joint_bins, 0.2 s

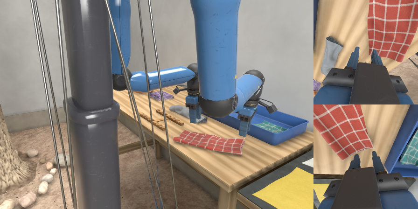R joints -19 8 88 3 -88 -93, 489 -60 73, 11 9 -99, 92 37 14, 38. L joints -15 -9 107 -4 -91 -54, 404 145 73, 14 3 -99, -92 -37 -14, 38. Torso joints 786. Base. Camera -291 -583 478, 52 79 -32, 84 -54 1

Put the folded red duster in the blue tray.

127 120 138 125 125 153 110 126 138 119 132 127 107 110 128 128 128 128
